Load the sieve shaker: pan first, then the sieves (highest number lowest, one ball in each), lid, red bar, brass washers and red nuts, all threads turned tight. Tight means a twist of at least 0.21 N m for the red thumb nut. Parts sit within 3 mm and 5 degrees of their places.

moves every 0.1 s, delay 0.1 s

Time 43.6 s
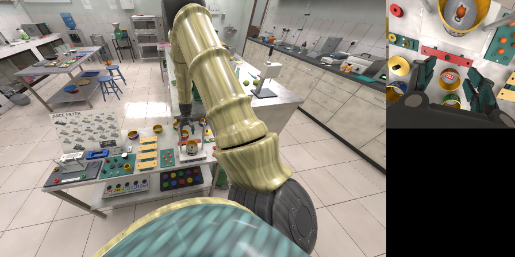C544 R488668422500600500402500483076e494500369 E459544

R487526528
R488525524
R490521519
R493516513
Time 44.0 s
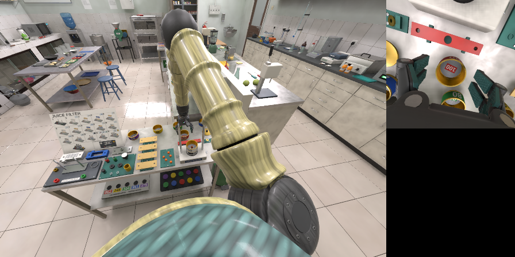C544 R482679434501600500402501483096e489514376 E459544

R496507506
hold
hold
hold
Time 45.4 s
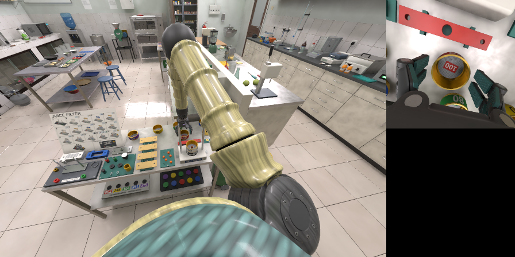C545 R481687436500600500402500483096e488523380 E459544

R500506500
hold
hold
R500499499500500500460
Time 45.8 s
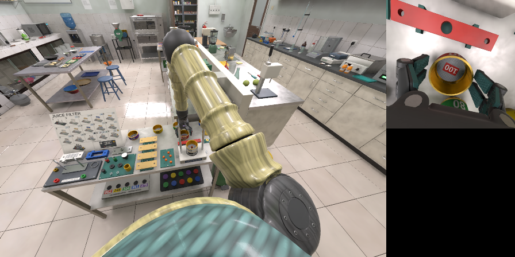C544 R481690436500600500402500483096e488526381 E459544

R500499499500500500460
R500500499500500500460
R500500500500500500460
R500499500500500500490
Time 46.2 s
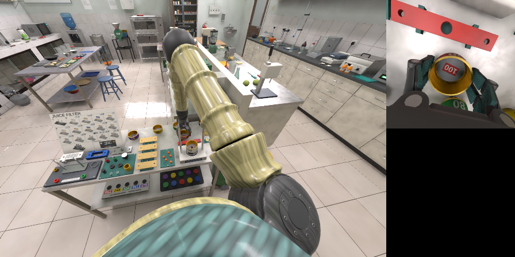C544 R481690436500600500402500483079e488525381 E459544

R500495500500500500490
R500489499500500500490
R499481499
R500475498
R503470494
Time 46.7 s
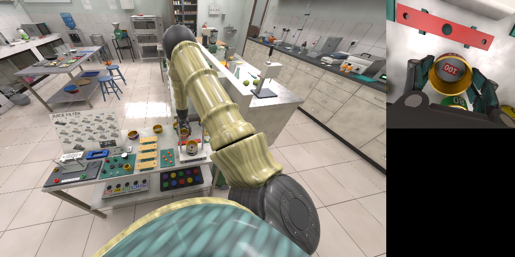C545 R481686436500600500402500483079e488522380 E459544

R506466487e503470485
R509463481e505465481
R511463475e507463479
R513465470e509463478
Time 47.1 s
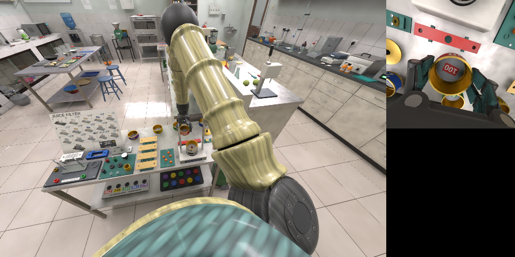C545 R483672431500600501402500482079e490509373 E459544

R514467466e510463477
R515473462e511466478
R515479459e510471479
R515487459e510477483
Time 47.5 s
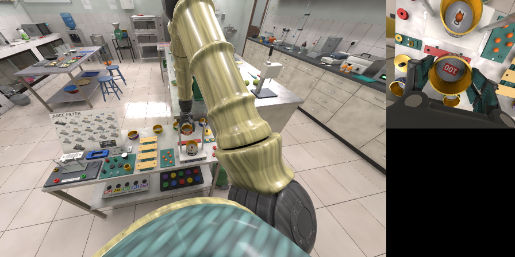C544 R489658417500600501402500483079e495493364 E459544

R513493460e509482487
R511499464e508488492
R509502471e506494496
R505502483e503497499
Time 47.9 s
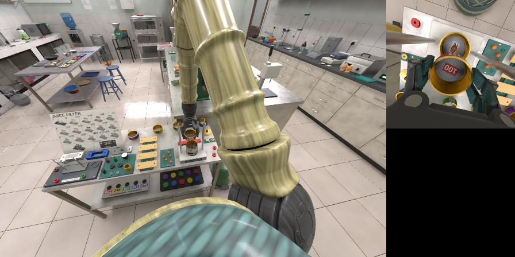C544 R495655401500600501402500483079e499485358 E459544

Re500499500
hold
hold
hold
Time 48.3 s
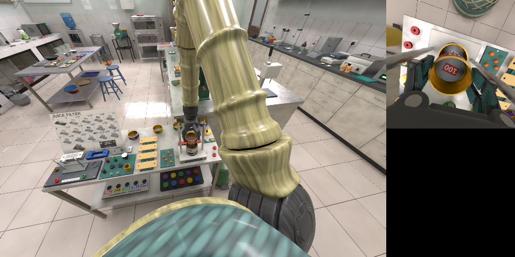C544 R496656396500600500402501483079e500484358 E459544

hold
hold
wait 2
R501501495
R501503491
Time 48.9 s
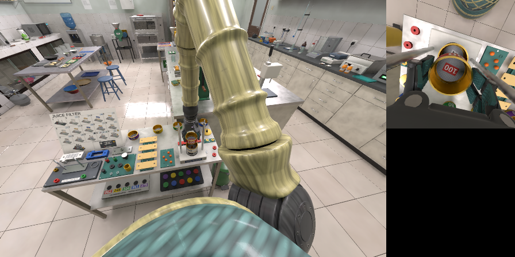C544 R496656396501600500402501483079e500484358 E459544

R501506489
R501507490
R501507494
R501506496
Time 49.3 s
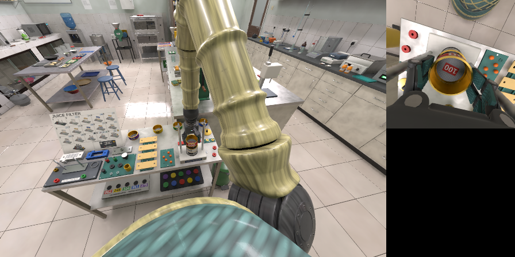C544 R497659392501600500402501483079e500485359 E459544

R500505497
R500504499
hold
R500502500
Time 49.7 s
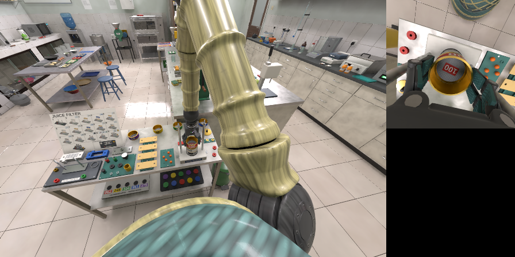C544 R497661392501600500402501483079e500487361 E459544

R500502499
R500502499
R499503499
R499503500
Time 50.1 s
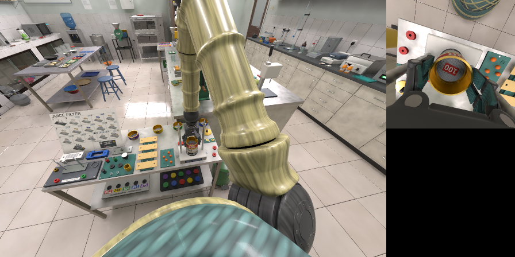C544 R497662392501600500402501483079e500488361 E459544

R500502500
hold
hold
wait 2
R500501500500500501510
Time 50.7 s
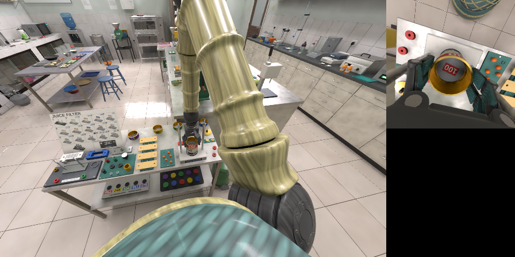C544 R497663392501600500402501483079e500488362 E459544

R500501500500500501508
hold
hold
R499496499
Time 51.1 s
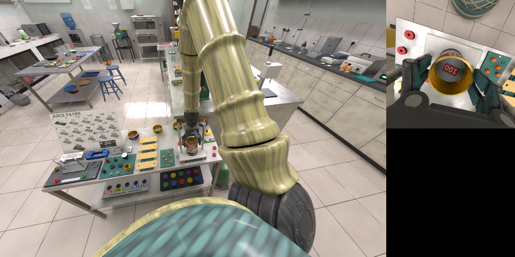C545 R497663392500600500402500483087e502489363 E459544

R499490499
R500484499
R500479499
R499478506500499499480
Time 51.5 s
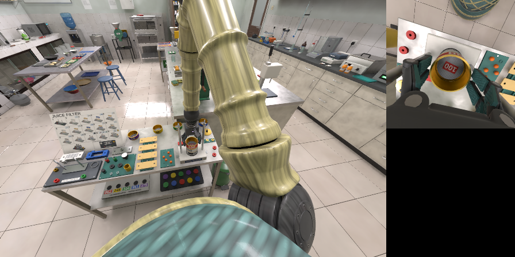C544 R497659391500600500402500483087e502486360 E459544

R497482517500498499500
R493489528500497500462
R488496535500496500500e492507504
R481501537500495500474e485513507
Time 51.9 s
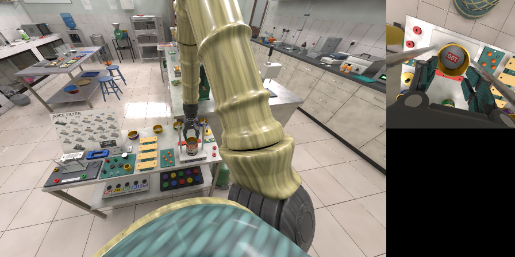C544 R496652398500600500402500480053e501482356 E459544

R471505537500494500500
R462509533500494500500
R456514528501494500500
R453518518501494500500
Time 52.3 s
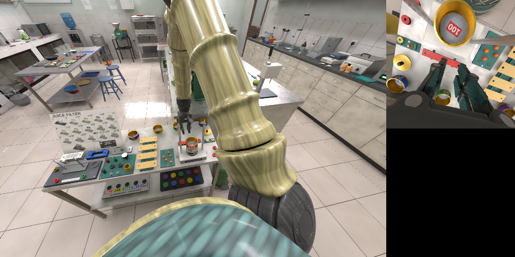C544 R484654414500600499404500472027e493489360 E459544

R450521507501494500500
R451523495501493501500
R455525484500494501500
R462527475500494501500
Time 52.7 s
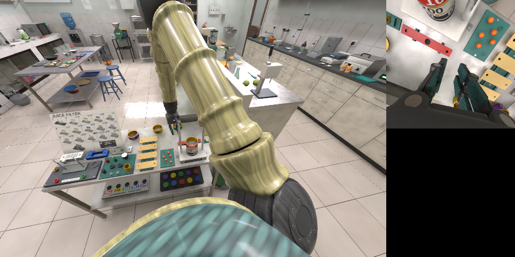C544 R464663418501600500407500463027e480500361 E459544

R471528468500493500500
R482527465501493500500
R494525463501493501500
R504522465500493501500
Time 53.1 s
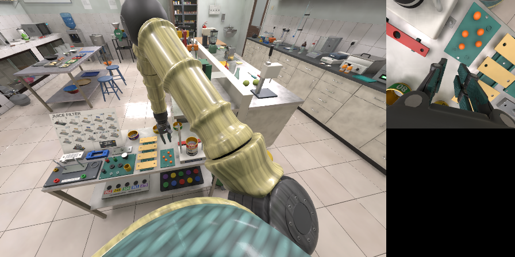C544 R451675405501600500411501454027e469507359 E459544

R513518470499494501500
R512512480500496500500
R506505491500498500500
hold
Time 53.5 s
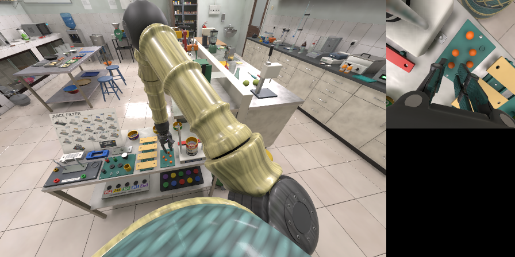C545 R454683393500600500415500447027e468510361 E459544

hold
hold
hold
hold
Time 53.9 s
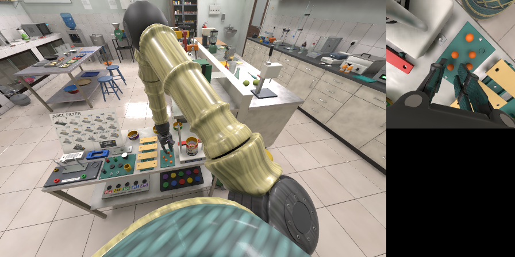C544 R454683393500600500416500446027e469510361 E459544

hold
R500506500
R501513500
R501516500
R500514500
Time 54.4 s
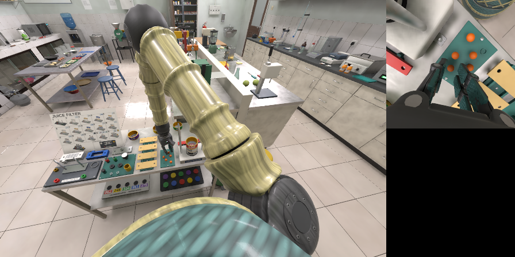C544 R454685393500600500416500446027e468512363 E459544

R499509500
R500505500
R500502500
hold
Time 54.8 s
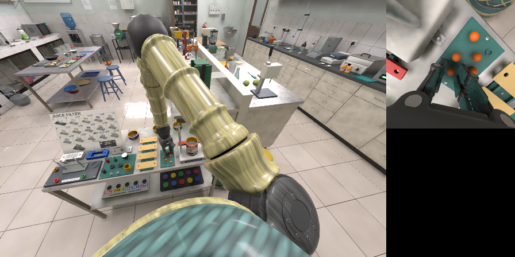C544 R454690393500600500416500446027e468516365 E459544

R500500499500500500472
hold
hold
hold
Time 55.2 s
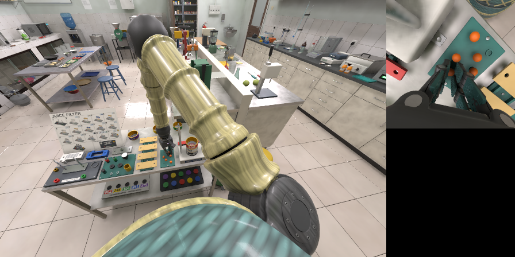C544 R454690393500600500416500446014e468516365 E459544

R500499500
R500495500
R500489500
R500482500
R499477501
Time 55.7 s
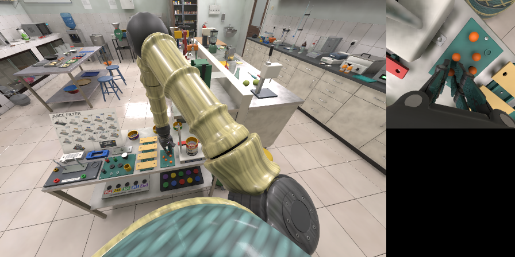C544 R454688393500600500416500446013e468514364 E459544

R492472510500502500500
R487470521500505500500
R489469530500507500500
R496469534500508500500e502487491
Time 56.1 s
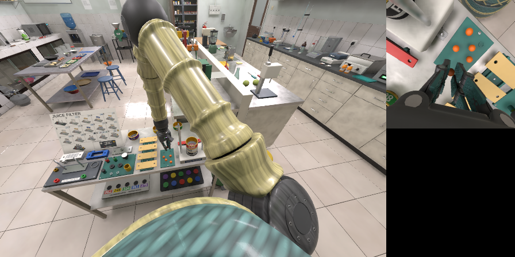C544 R451677397500600500414500449013e469506359 E459544

R508469535500507500500e509486495
R521468534500506500500e518484500
R533470528500506500500e526481503
R540472521500506500500e530480503
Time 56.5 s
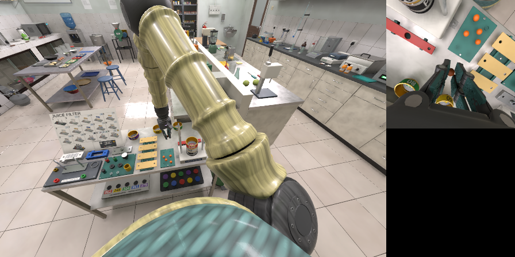C544 R455663412500600500409500458013e474500357 E459544

R545473512500506499500e531478501
R548474503500505499500e531476497
R547477490500505499500
R545480480500506500500
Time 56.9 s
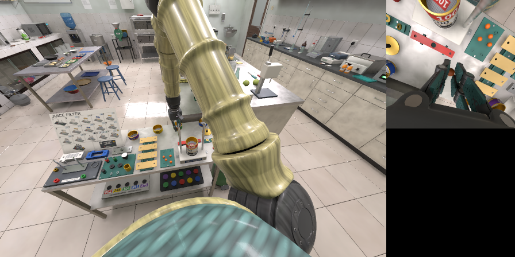C544 R473651418500600500406500466013e488490358 E459544

R539484471500507499500
R533490465500506499500
R526497462500506499500
R520504462499506500500
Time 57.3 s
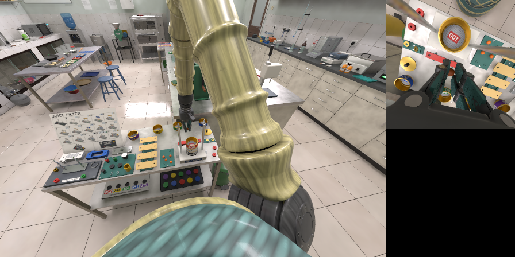C544 R491644407500600501403500475013e499480352 E459544

R513514467499504500500
R507523474499503499500
R502527485500502499500
R500527494500501500500
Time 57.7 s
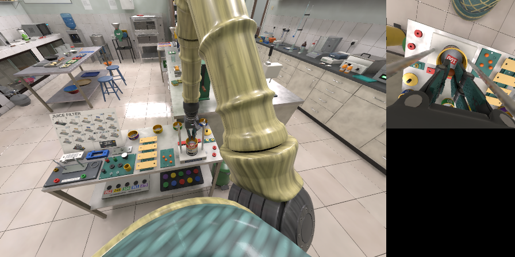C544 R497650393500600500402500482013e501479353 E459544

R500523499
R500519501
R500515500
R499510499
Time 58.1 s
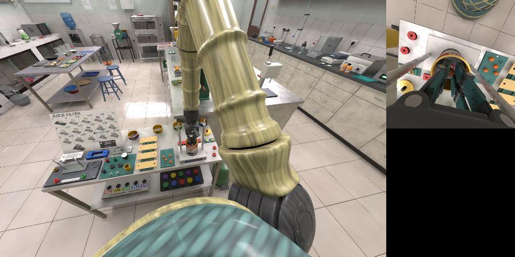C545 R497660391500600500402500483013e501486360 E459544

R499506499
R500503500
R500501500
hold
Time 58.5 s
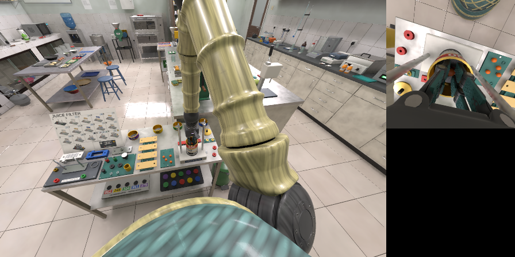C544 R497664391500600500402500483013e501489363 E459544

hold
R500500500500500500510
R500500500500500500508
hold
hold
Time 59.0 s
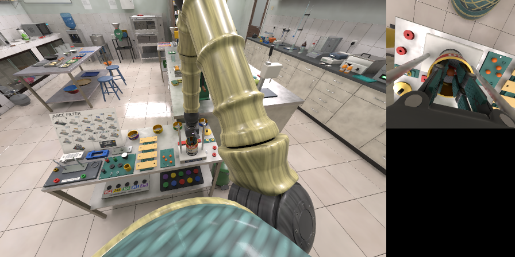C544 R497664391500600500402500483023e501489363 E459544

R500496499
R500491499
R500484499
R500478499
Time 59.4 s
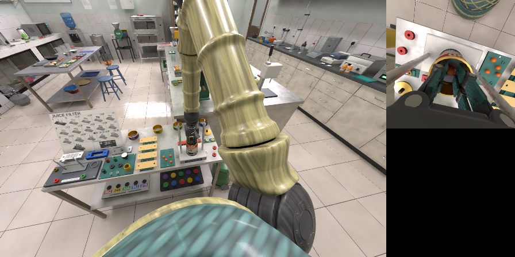C545 R497662391500600500402500483022e501488362 E459544

R500475500
R499475500
R498478506
R497483516
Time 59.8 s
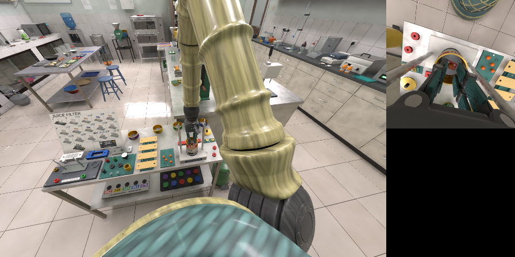C544 R497652391500600500402500483022e502480354 E459544

R494489528
R492495536
R489501542
R487506545e486520516
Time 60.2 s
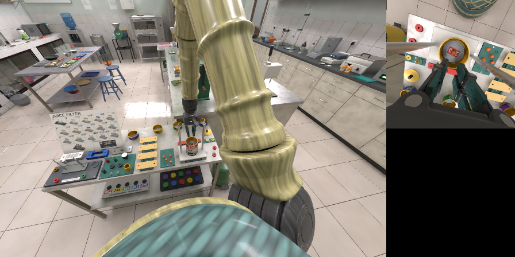C544 R495647402500600500402500482022e501480353 E459544

R485511546e485525519
R483515546
R482520545501500500519
R481523544
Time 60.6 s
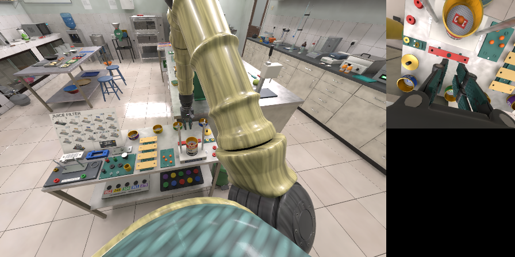C544 R489651422500600499402500482022e495490361 E459544

R479526543501500500531
R477529542
R476531539501500500525
R476532537
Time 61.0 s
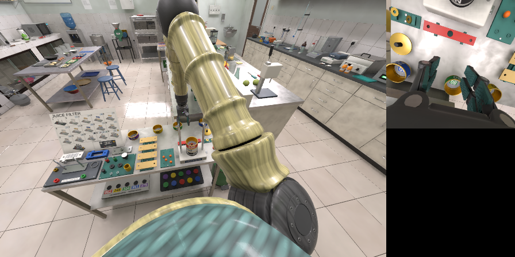C544 R480662440500600499402500482059e489506371 E459544

R477530534501500501526
R478529532
R480526527
R484522521
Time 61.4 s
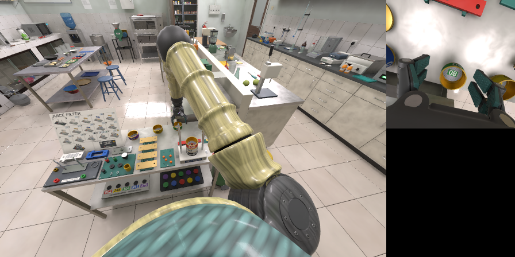C544 R470675456500600499402500482096e483526379 E459544

R489514514
R495506506
hold
hold
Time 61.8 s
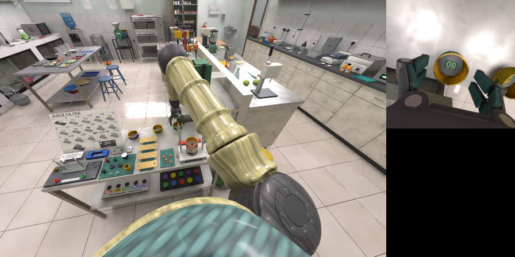C545 R465682462500600500402500482096e481536382 E459544

hold
hold
hold
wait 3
R500506500
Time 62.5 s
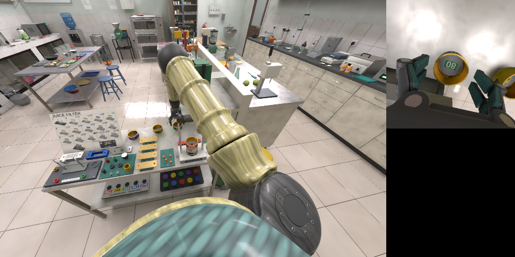C544 R465682462500600500402500482096e482535382 E459544

R499513500
R499516500
R499515500
R500511499
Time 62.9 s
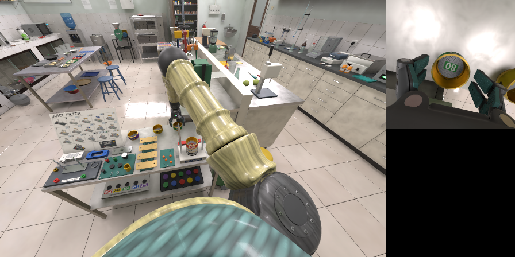C545 R465686462500600500402500482096e481539383 E459544

R500506499
hold
hold
R500499499500500500460
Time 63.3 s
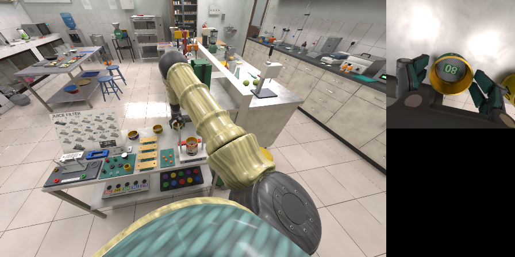C544 R465690462500600500402500482096e481542384 E459544

R500499499500500500460
R499499500500500500460
R499500500500500500460
R500500500500500499490
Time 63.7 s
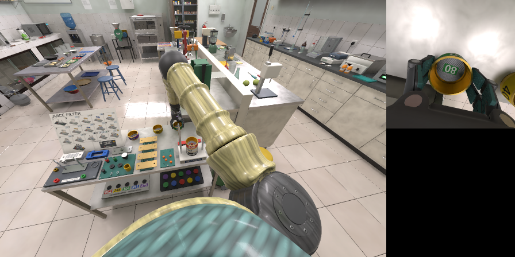C544 R465689462500600500402500482079e481542384 E459544

R500500499500500499490
R500499499500500500490
R500495499
R500489500
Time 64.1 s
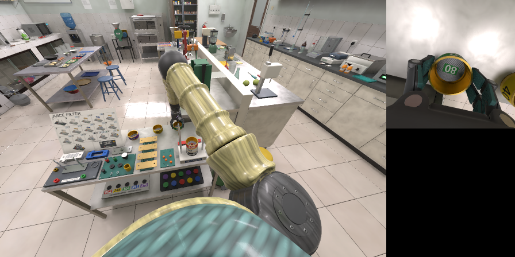C544 R465689462500600500402500482078e481542384 E459544

R500481500
R500475498
R506471490e500472490
R513469482
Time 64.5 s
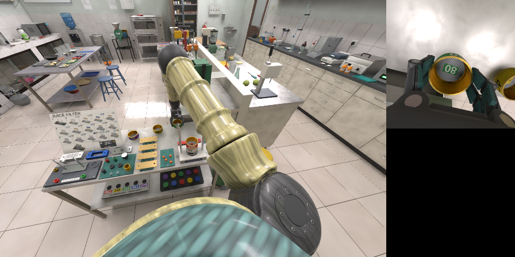C545 R466681461500600500402500482078e482536382 E459544

R519467473
R522465467
R523465464
R524466462
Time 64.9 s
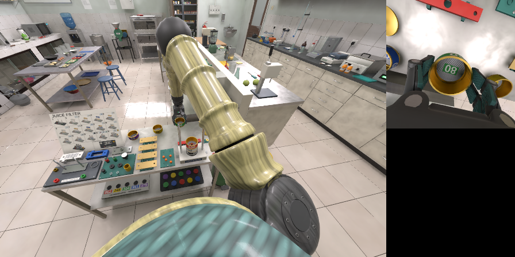C544 R474667450500600501402500482078e485518376 E459544

R524468460
R524470458
R523473455
R522476454
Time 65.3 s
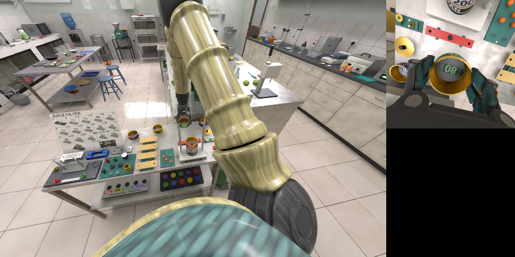C544 R484654433500600501402500482078e492499367 E459544

R520481452
R518485451
R515490451
R513495454
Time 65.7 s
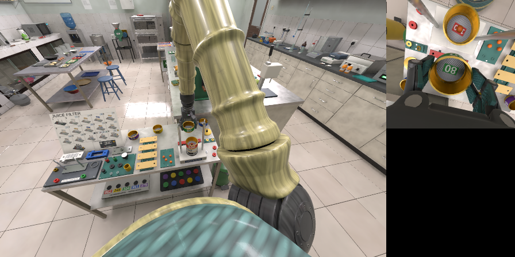C544 R492647413500600501402500482078e498484357 E459544

R510499459
R507501468
R503501482
hold
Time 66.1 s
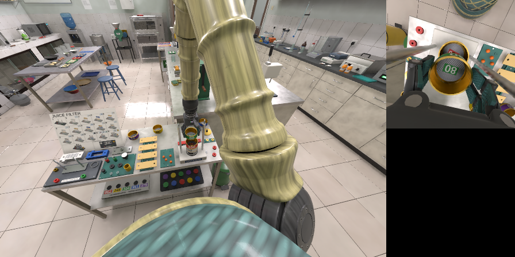C544 R496647397500600501402500482078e501478351 E459544

hold
R500500500
hold
hold
